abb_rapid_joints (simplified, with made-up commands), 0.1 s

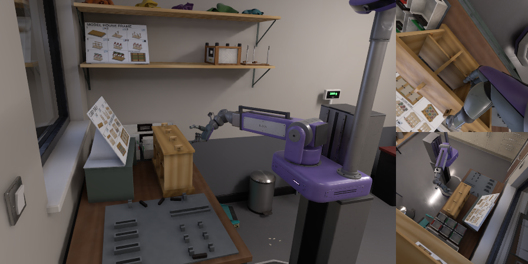R joints 69 85 49 54 -73 90, 442 -488 255, 99 14 1, 2 -8 -100, 55, tips 15 -3 122, 15 97 120, 6 36 87, -9 32 79, -19 33 71. Torso joints 710. Base. Camera 821 924 757, -27 -91 -31, -96 28 3
MoveAbsJ [68.9,84.9,48.5,53.6,-73.4,89.9], v10, fine, tool0;
g_MoveTo 54.8;
Set_thumb [15.0,-3.1,122.2];
Set_index [15.1,96.9,120.4];
Set_middle [6.2,36.5,86.9];
Set_ring [-9.1,32.0,78.8];
Set_little [-18.5,32.6,70.7];
Set_torso [709.7];
Set_base [0.0,0.0,0.0];

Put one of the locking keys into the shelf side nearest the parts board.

MoveAbsJ [65.0,90.2,35.5,43.0,-78.2,97.3], v600, fine, tool0;
g_MoveTo 41.1;
Set_thumb [15.0,7.7,122.2];
Set_index [15.2,88.1,122.4];
Set_middle [6.0,36.1,87.0];
Set_ring [-9.1,31.7,77.7];
Set_little [-18.1,32.7,71.1];
